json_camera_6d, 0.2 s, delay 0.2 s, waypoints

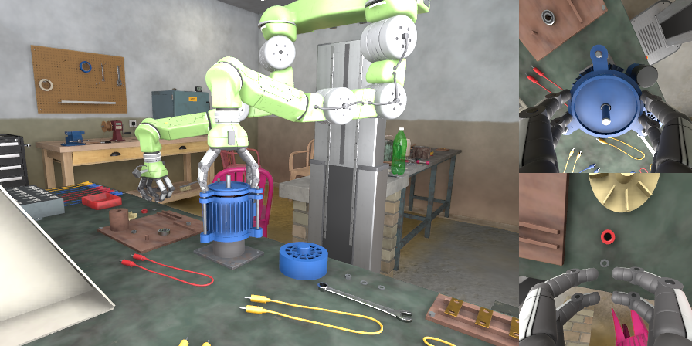R -373 101 1224, 3 97 26, -90 -9 42, 16, tips 18 -16 131, 18 16 131, -18 15 131, -18 -16 130. L -76 31 813, 0 98 19, 96 -5 29, 97, tips 19 57 148, 18 -56 147, -18 -57 147, -18 58 147. Base. Camera 356, 1 -98 -18
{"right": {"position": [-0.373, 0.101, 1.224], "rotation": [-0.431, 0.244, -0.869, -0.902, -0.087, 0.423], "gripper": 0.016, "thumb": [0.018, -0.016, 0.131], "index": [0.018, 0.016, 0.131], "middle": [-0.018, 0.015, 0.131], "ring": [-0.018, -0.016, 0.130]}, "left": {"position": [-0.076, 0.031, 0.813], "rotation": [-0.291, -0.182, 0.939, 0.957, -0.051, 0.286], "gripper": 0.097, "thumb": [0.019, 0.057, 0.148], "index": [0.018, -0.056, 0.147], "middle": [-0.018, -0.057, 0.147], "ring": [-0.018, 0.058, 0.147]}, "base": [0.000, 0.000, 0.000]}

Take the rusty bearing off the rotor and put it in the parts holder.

{"right": {"position": [-0.372, 0.062, 1.218], "rotation": [-0.433, 0.250, -0.866, -0.901, -0.085, 0.426], "gripper": 0.017, "thumb": [0.018, -0.016, 0.131], "index": [0.018, 0.016, 0.131], "middle": [-0.018, 0.015, 0.130], "ring": [-0.018, -0.015, 0.130]}, "left": {"position": [-0.076, 0.006, 0.809], "rotation": [-0.294, -0.180, 0.939, 0.956, -0.046, 0.290], "gripper": 0.082, "thumb": [0.018, 0.021, 0.146], "index": [0.019, 0.002, 0.135], "middle": [-0.017, 0.001, 0.135], "ring": [-0.017, -0.002, 0.135]}, "base": [-0.001, 0.000, 0.000]}
